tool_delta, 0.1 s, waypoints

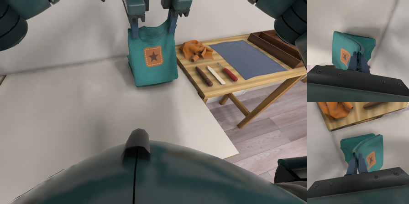R 63 200 512, -8 97 24, 29 25 -92, 7. L -67 201 474, -8 97 24, -28 -25 93, 8. Base. Head -6 52. Camera 1211, 0 78 62, 100 0 0

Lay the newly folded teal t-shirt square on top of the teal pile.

R499473536504500500497 L501526535494499502499 B499500500 E503498
